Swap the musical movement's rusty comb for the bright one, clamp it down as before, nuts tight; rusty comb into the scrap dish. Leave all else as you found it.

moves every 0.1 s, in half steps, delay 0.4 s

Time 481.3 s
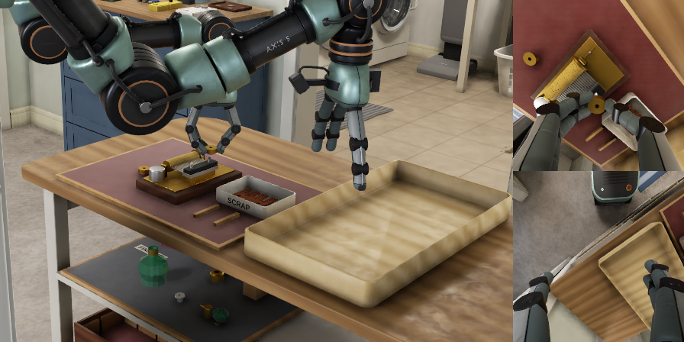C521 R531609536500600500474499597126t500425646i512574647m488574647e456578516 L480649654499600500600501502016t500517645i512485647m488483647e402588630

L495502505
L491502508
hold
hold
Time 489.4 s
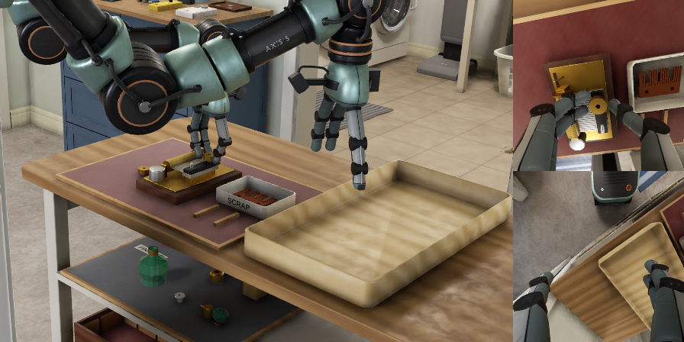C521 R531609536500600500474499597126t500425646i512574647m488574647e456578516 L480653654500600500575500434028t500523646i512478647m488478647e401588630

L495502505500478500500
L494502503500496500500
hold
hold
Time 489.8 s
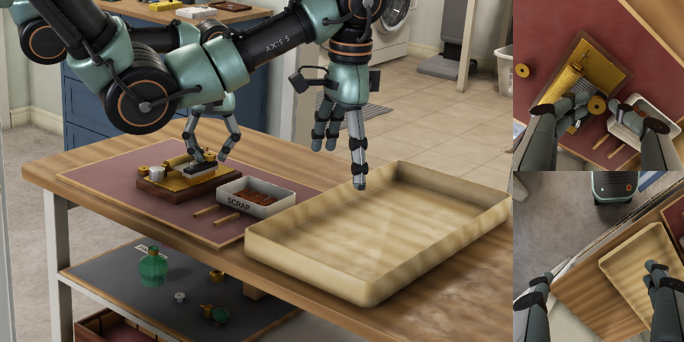C521 R531609536500600500474499597126t500425646i512574647m488574647e456578516 L480653655499600500600501498028t500523646i512478647m488478647e402588630

L496502501t500496500i500505500m500505500
Lt500495500i500506500
Lt500495500i500506500m500506500
L496502501t500495500i500506500m500501500
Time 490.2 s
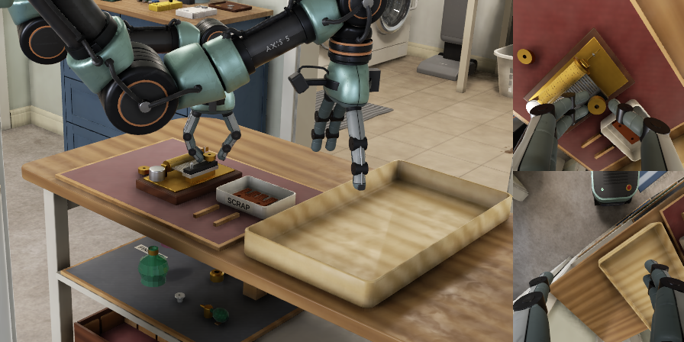C521 R531609536500600500474499597126t500425646i512574647m488574647e456578516 L480653655500600500600500508028t500523646i512478647m488478647e401588630

L496502501500502500500t500498499i500503499m500502499
L496502501500510500500t500494498i500505498m500505498
L496502501500546500500t500491496i500508496m500508497
L496502501500586500500t500492497i500506497m500506498
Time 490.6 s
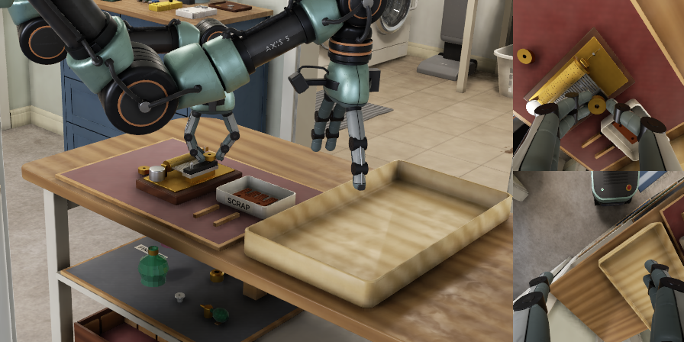C521 R531609536500600500474499597126t500425646i512574647m488574647e456578516 L480653655500600500600500508020t500519646i512483647m488481647e401588630

L496502499498606500500t500492497i500507498m500506498
L494500499498610500500
L494500501500610500500i500507498
L492502502500610500500t500491497i500508497m500507498
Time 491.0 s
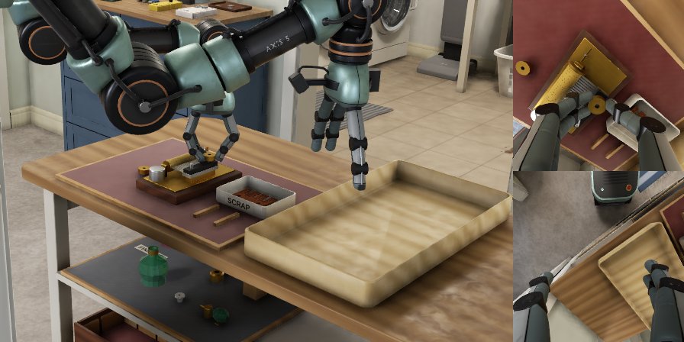C521 R531609536500600500474499597126t500425646i512574647m488574647e456578516 L480653655499600501596501473018t500518645i512484647m488482646e401588630

L492500502500608500500t500490496i500508497m500508498
L492500502498612500500
L492502502498610500500t500489496i500509497
L493502503500608500500
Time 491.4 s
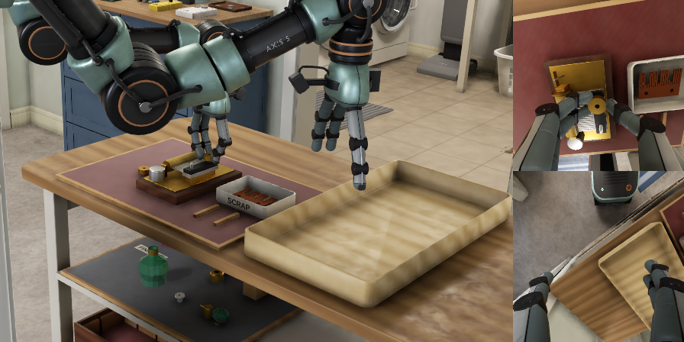C521 R531609536500600500474499597126t500425646i512574647m488574647e456578516 L480653654499600501546501411018t500518645i512484647m488483646e401588630

L493500503500610500500
L493500503500608500500
L493502505498608500500
L493502505498612500500
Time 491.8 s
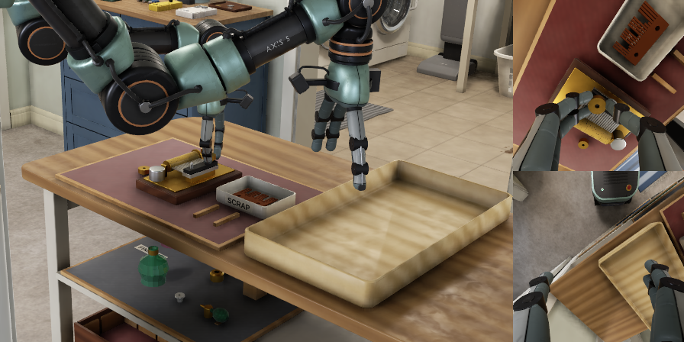C521 R531609536500600500474499597126t500425646i512574647m488574647e456578516 L479653654499600500474500403017t500518645i512484647m488483647e401588630

L493500505500612500500
L495500505500608500500
L495502507500612500500
L495502507500608500500
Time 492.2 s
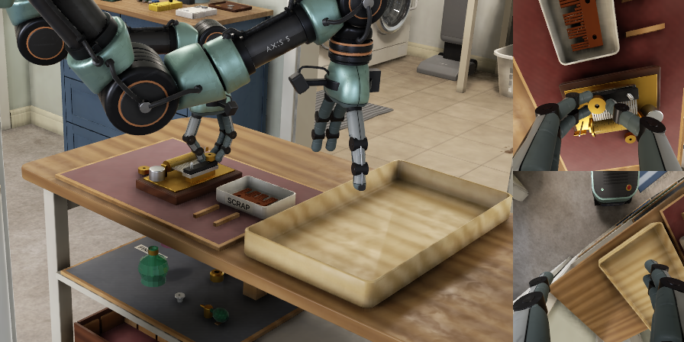C521 R531609536500600500474499597126t500425646i512574647m488574647e456578516 L479653654500600500411500454017t500518645i512484647m488483647e400588630

L497500507500608500500
L497500507500610500500
L497502505500608500500
L499502504500610500500
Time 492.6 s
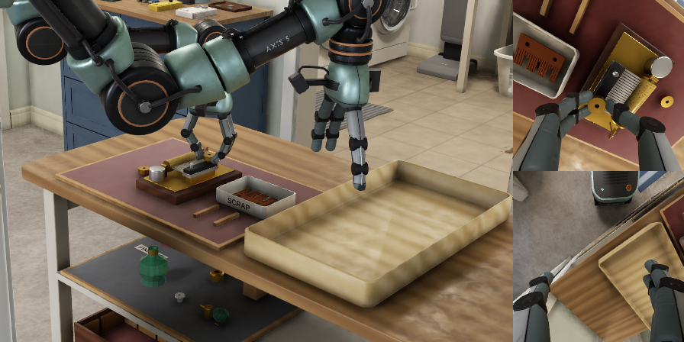C521 R531609536500600500474499597126t500425646i512574647m488574647e456578516 L479653655500600500406500534017t500517645i512484647m488483647e400588630

L499500504500610500500
L499500504500610500500
L498502502500610500500
L498502502500612500500
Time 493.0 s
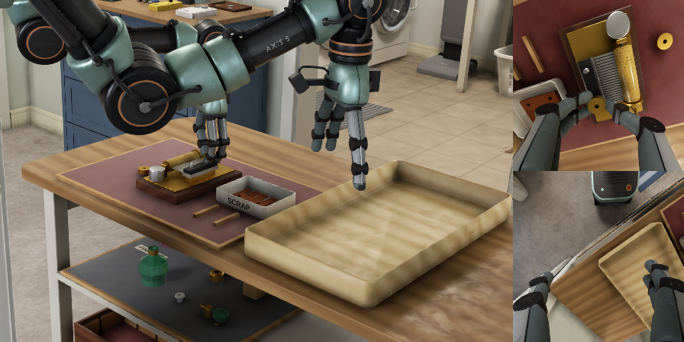C521 R531609536500600500474499597126t500425646i512574647m488574647e456578516 L479653655500600500471500596017t500517645i512484647m488483647e400588630

L498500502500610500500
L498500500500604500500
L498502500500566500500
hold
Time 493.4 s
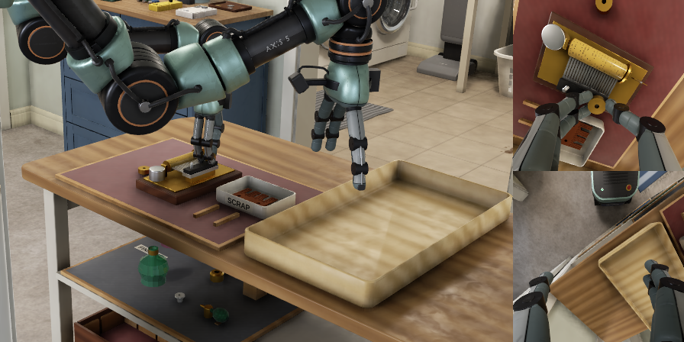C521 R531609536500600500474499597126t500425646i512574647m488574647e456578516 L479653655500600500542500591017t500517645i512484647m488483647e401588630

hold
L496500503500500498500
hold
L496502503500500500500
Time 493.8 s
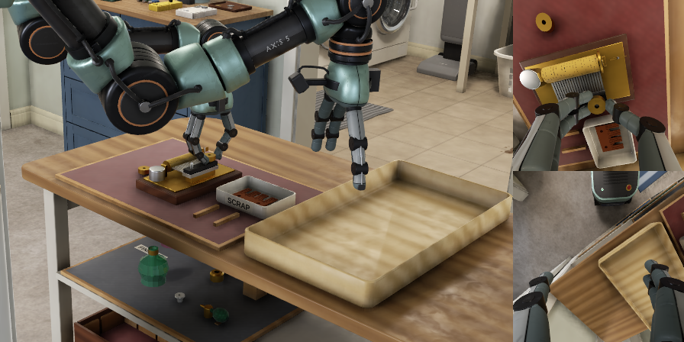C521 R531609536500600500474499597126t500425646i512574647m488574647e456578516 L480653655499600500586500551017t500517645i512484647m488483647e401588630

hold
hold
L496500501t500492498i500507498m500507498
L496500501500492500500t500497499i500502499m500502499
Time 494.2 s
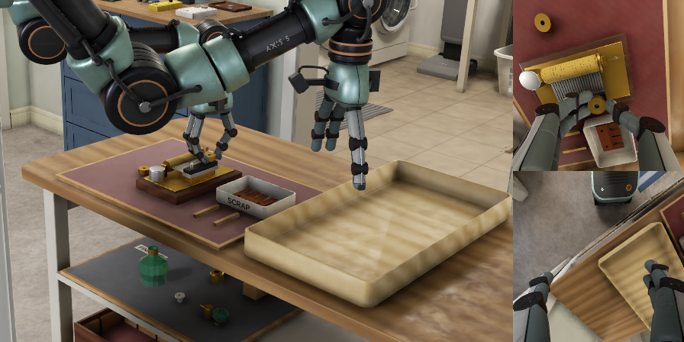C521 R531609536500600500474499597126t500425646i512574647m488574647e456578516 L480653655500600500586500551017t500517645i512484647m488483647e401588630

L496500503500452498500t500501500i500499500m500499500
L494500503500412498500t500502500i500498500m500498500
L494500503500392500500t500503500i500497500m500497500
L494502503500388500500t500504500i500496500m500497500
L494502503500388500500
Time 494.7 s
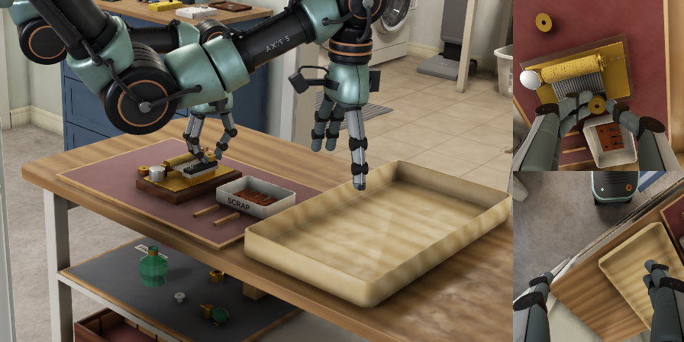C521 R531609536500600500474500597126t500425646i512574647m488574647e456578516 L480653655499600500582500557019t500518646i512483647m488482647e401588630

L494502501500388500500t500501500
L494502501500390500500t500501500i500498500
L494502501500390500500
L494502501500390500500
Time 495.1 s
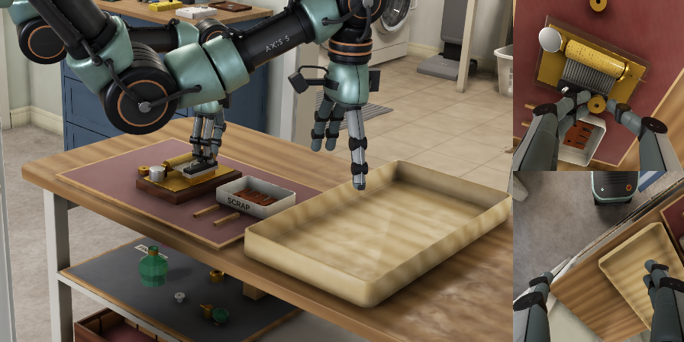C521 R531609536500600500474499597126t500425646i512574647m488574647e456578516 L479653655500600500517500599026t500522646i512480647m488479647e401588631

L494502501500388498500i500500499
L494502499500388498500
L494500501500390500500
L496500501500390500500
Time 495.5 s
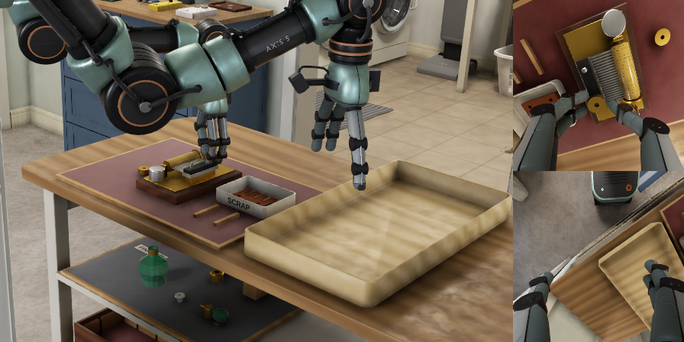C521 R531609536500600500474499597126t500425646i512574647m488574647e456578516 L479653655499600500448500585028t500523646i512478647m488478647e401588631

L498502500500390500500
L498502498500388500500
L498500500500386500500
L496502501502386500500
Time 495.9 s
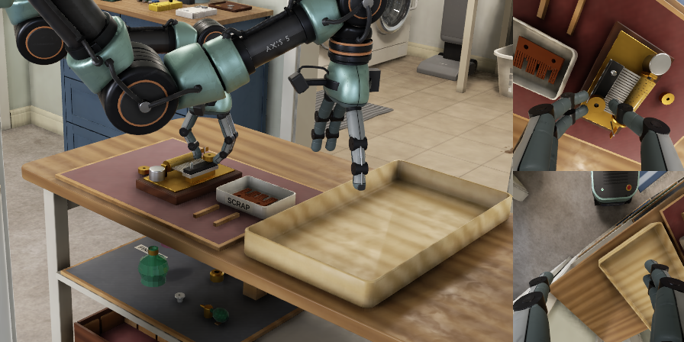C521 R531609536500600500474499597126t500425646i512574647m488574647e456578516 L478653655500600500400500509028t500523646i512478646m488478647e400588630

L496502501502390500500
L498502500500392498500
L498500502500390498500
L496502503500390500500
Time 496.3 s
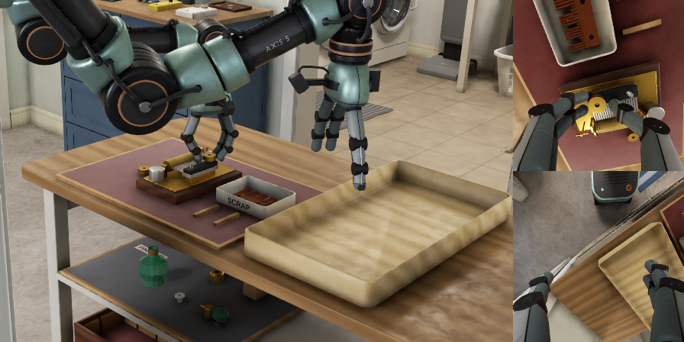C521 R531609536500600500474499597126t500425646i512574647m488574647e456578516 L479653654499600500428500431028t500523646i512478646m488478647e400588630

L498502502500392500500
L498502502500388500500
L497500505500390500500
L497502505500390500500
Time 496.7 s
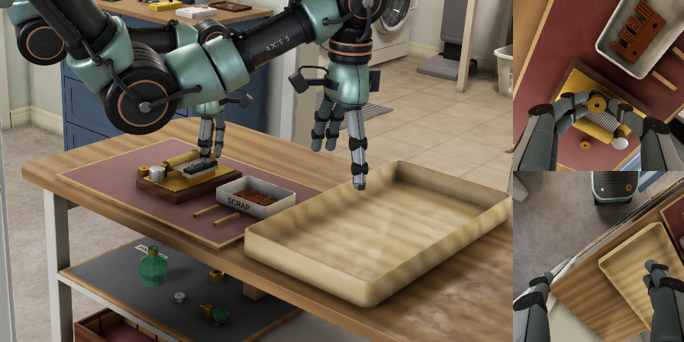C521 R531609536500600500474499597126t500425646i512574647m488574647e456578516 L479653654500600500501500400028t500523646i512478646m488478647e401588630

L497502505502390500500
L496502503502388500500
L496502503500398498500
L496502503500434498500
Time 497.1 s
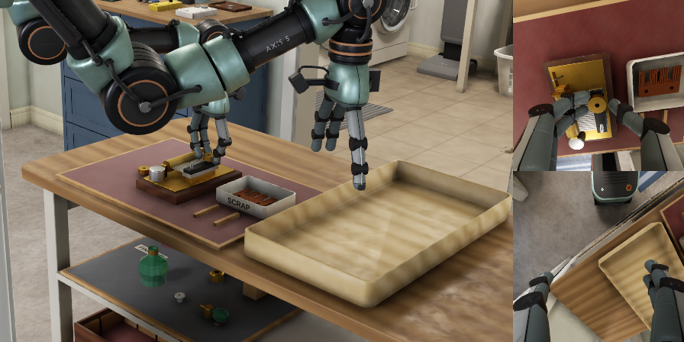C521 R531609536500600500474499597126t500425646i512574647m488574647e456578516 L479653654499600500574500433028t500523646i512478646m488478647e401588630

L496500503500478500500
hold
L496502503
Lt500495500i500503501m500506500
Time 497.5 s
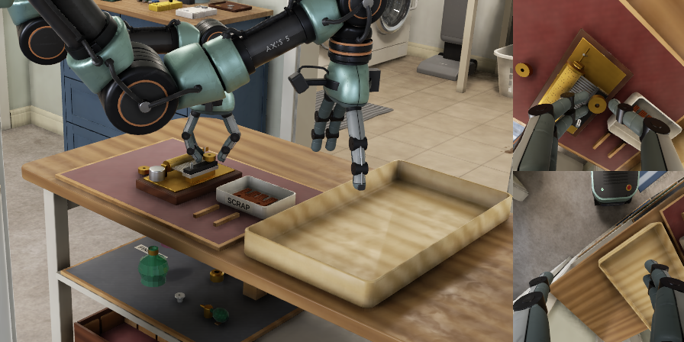C521 R531609536500600500474499597126t500425646i512574647m488574647e456578516 L480653655500600500600500499028t500523646i512478646m488478647e401588630

L496502501i500504501
L496502501t500494500i500505500m500506499
Lt500494500i500506500m500502500
Lt500499499i500506499m500501499
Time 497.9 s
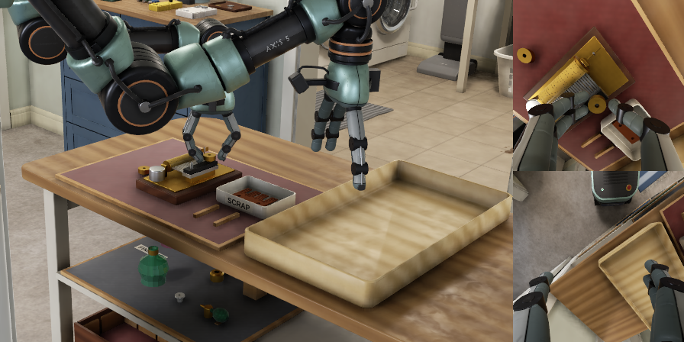C521 R531609536500600500474499597126t500425646i512574647m488574647e456578516 L480653655500600500600500508027t500522646i512478646m488478647e401588630

L496502501500502500500t500497499i500502499m500503499
L496502501500510500500t500493497i500504498m500507498
L496502501500546500500t500490497i500506498m500508498
L496502501500586500500i500506498
L496502499500608500500
